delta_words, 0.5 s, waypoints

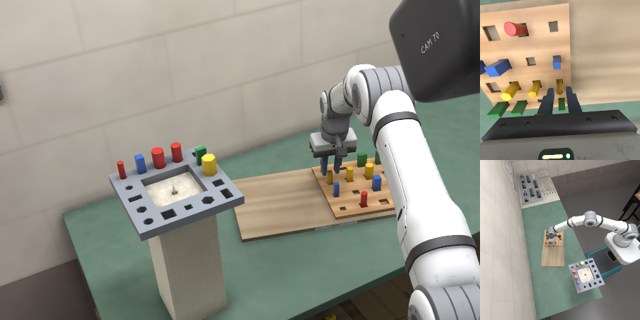R 179 888 1232, -3 98 17, -99 0 -16, 24. Camera 1738, -4 56 83, 100 7 0

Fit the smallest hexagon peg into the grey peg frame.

R down 14 away 1 tipaway 0
